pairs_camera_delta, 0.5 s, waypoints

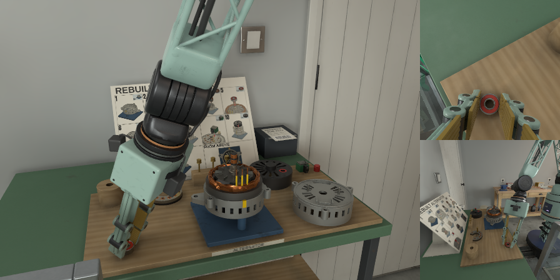R -169 199 686, -36 80 48, 41 -33 85, 33. Camera 470, -2 -93 -36

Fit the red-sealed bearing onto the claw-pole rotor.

position x=+17 y=-51 z=-11 rotation rx=-0.1 ry=+2.8 rz=+0.6 grip=-33
